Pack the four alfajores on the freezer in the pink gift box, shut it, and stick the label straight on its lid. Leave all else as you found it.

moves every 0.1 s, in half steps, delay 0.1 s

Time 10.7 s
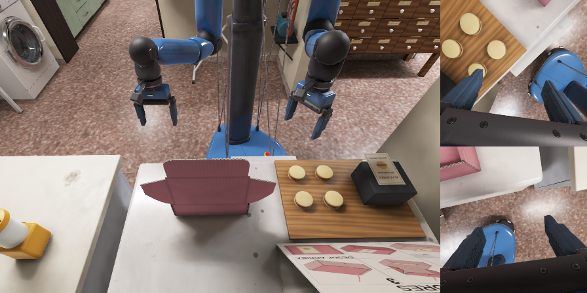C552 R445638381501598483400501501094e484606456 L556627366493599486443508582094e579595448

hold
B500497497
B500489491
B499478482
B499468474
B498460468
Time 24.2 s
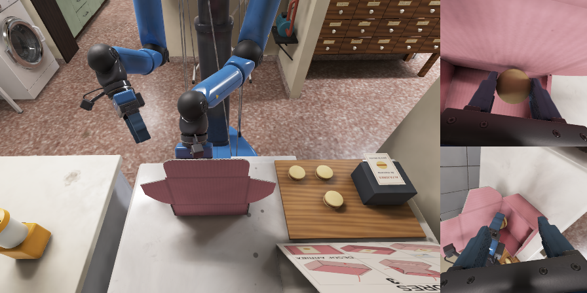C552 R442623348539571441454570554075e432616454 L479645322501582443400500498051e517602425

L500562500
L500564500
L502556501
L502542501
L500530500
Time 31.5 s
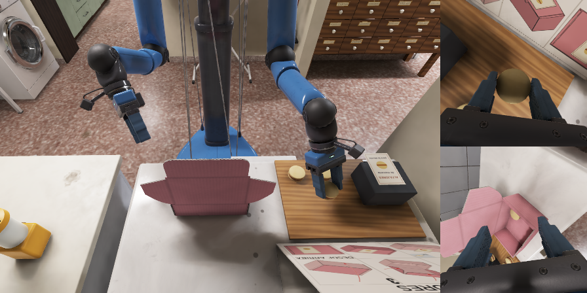C552 R442623348539571441454570554075e432616454 L567649325524582448409500458051e544611434

L392484504500520500500
L392484504500520500500
L391484504500518500500
L391486502500518500500
L390488499500518500500
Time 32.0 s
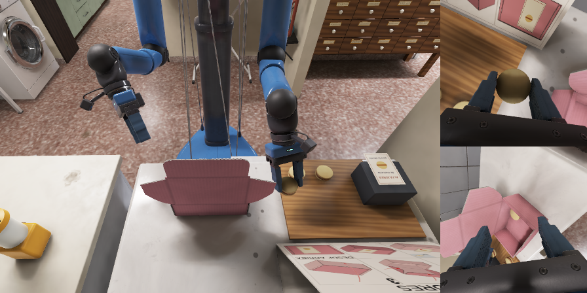C552 R442623348539571441454570554075e432616454 L537644325515582445403501475051e537611435

L391492496499518502500
L392494494499518502500
L393496492500520500500
L397496491500518500500
L421508495499514502500
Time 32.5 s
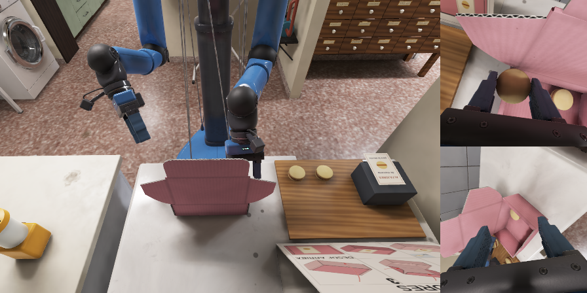C552 R442623348539571441454570554075e432616454 L507643323505582443400501492051e528608431

L450518497499508502500
L477514498500504500500
hold
hold
hold
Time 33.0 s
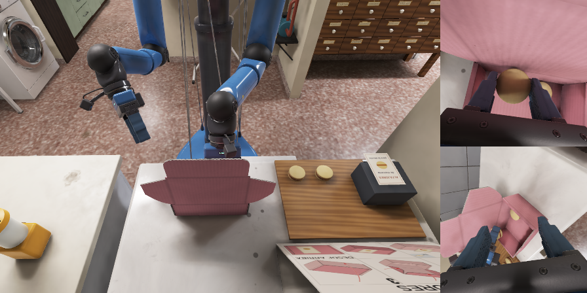C552 R442623348539571441454570554075e432616454 L498645322502582443400500497051e526607429

hold
hold
L500522500
L500546500
L501560503
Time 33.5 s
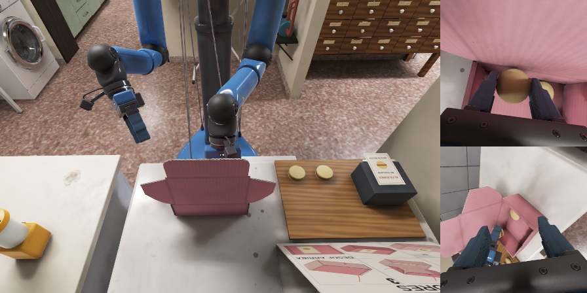C552 R442623348539571441454570554075e432616454 L498650322502582443400500497051e526607430

L501564503
L500556500
L500540500
L500528500
L501520503
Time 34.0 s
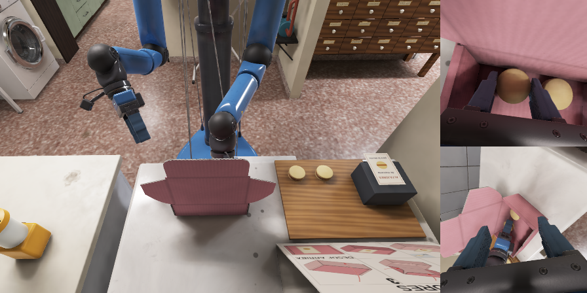C552 R442623348539571441454570554075e432616454 L498664322502582443400500497051e526607430

L499510502
hold
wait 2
L500500500500500500510
hold
hold
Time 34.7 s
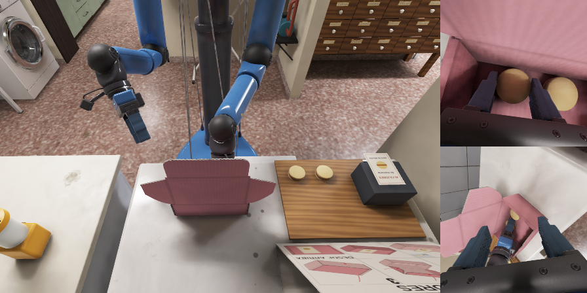C552 R442623348539571441454570554075e432616454 L498666322502582443400500497051e526607430

L502498501
L502486501
L500466500
L499438504
L499414508
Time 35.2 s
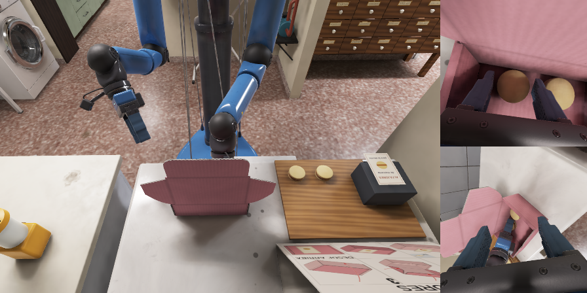C552 R442623348539571441454570554075e432616454 L498662322502582443400500497061e527607430

L518410515502496501500
L548424526506492502500
L577454534509486503500
L600484535512480502500
L609506539512478502500
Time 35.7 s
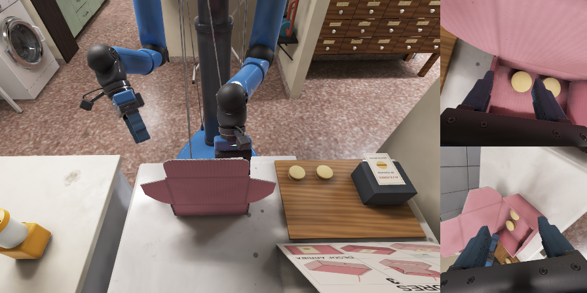C552 R442623348539571441454570554075e432616454 L510642329504584447401499490061e532610435

L609514540512478502500
L606518542512478502500
L604522543512478502500
L603526545512480502500
L600530546511480500500
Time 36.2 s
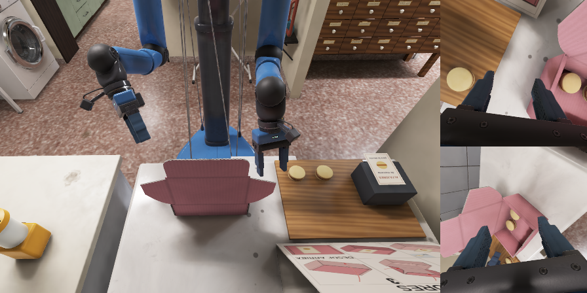C552 R442623348539571441454570554075e432616454 L536646339511589457404498471061e539613442

L589530542511482500500
L571522533508484501500
L545514522504490499500
L518506510
hold
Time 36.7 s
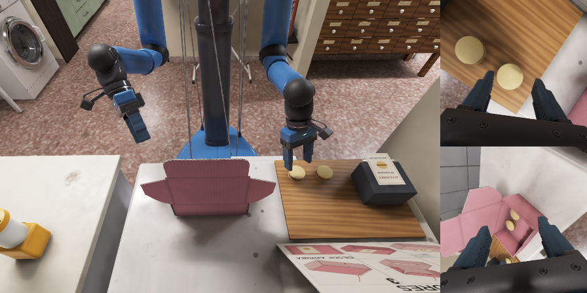C552 R442623348539571441454570554075e432616454 L557653350516593466410500457061e543615448

hold
hold
L503516491
L508534484
L507540486
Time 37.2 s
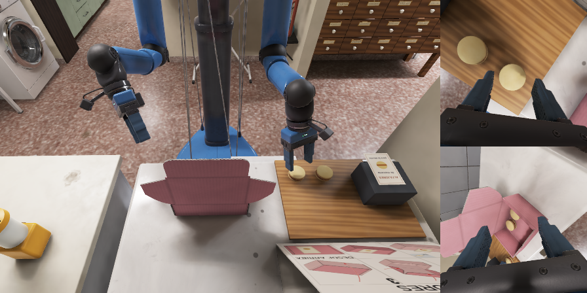C552 R442623349539571441454570554075e432616454 L558655349516593466410500457061e543615447

L503538491
L501532496
L500526500
L499514502
hold
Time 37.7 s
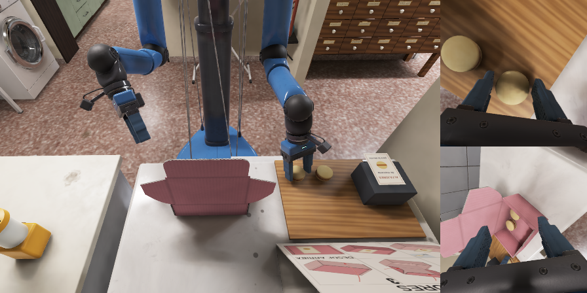C552 R442623348539571441454570554075e432616454 L559664347516593466410500457061e543615446

hold
L500500500500500500489
hold
hold
hold
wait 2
